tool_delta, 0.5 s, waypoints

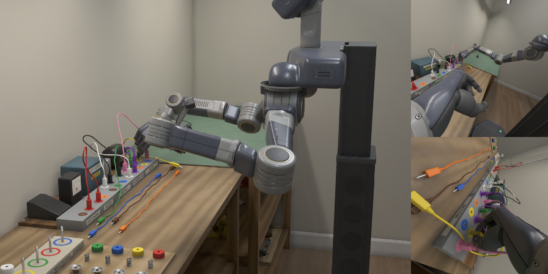R -251 619 2278, -57 81 14, -24 0 -97, 0, tips 15 36 124, 17 57 125, 7 45 62, -10 43 56, -22 42 51. L -11 439 1694, 69 56 45, 43 17 -88, 14, tips 15 -26 124, 15 -67 125, 7 -44 74, -10 -40 66, -21 -39 59. Base. Camera 681, 0 24 97, 100 0 0

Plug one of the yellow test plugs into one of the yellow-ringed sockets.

R512491514500501500501t508540477i509460473m500500500r500500500l500500500 L500500500500500500499t500499500i500500500m500500499r500500499l501500499 B500500500
